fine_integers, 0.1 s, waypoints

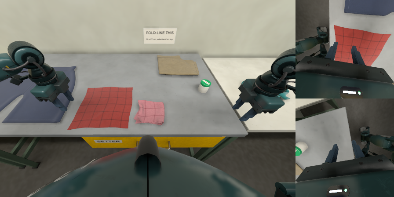R 359 -352 973, 1 0 -100, -100 -1 -1, 44. L 408 334 969, 0 0 -100, 100 -7 0, 44. Base. Head 0 48. Camera 108 0 1332, 67 0 -74, 0 -100 0
35929,-35206,97299,-22247,22124,-104,4382,40799,33397,96858,22990,21352,-29,4374,0,0,0,8,8392

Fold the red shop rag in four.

35947,-35221,97285,-22248,22124,-101,4382,40808,33377,96817,23058,21247,-14,4374,-741,4980,20,9,8320
